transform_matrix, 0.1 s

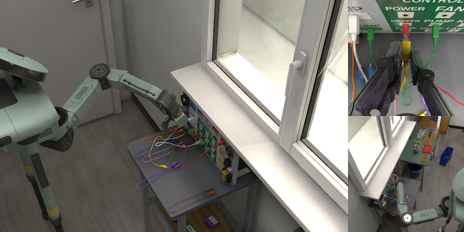R 777 -156 905, 44 -3 -90, -8 -100 0, 11. Base. Camera -63 -1390 2361, 39 63 -68, 84 -54 -1
matrix: 0.893 -0.077 0.444 0.777 -0.069 -0.997 -0.034 -0.156 0.445 0.000 -0.895 0.905; gripper: 0.011
base: 0.000 0.000 0.000

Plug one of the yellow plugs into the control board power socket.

matrix: 0.887 -0.079 0.456 0.791 -0.070 -0.997 -0.039 -0.158 0.457 0.003 -0.889 0.899; gripper: 0.000
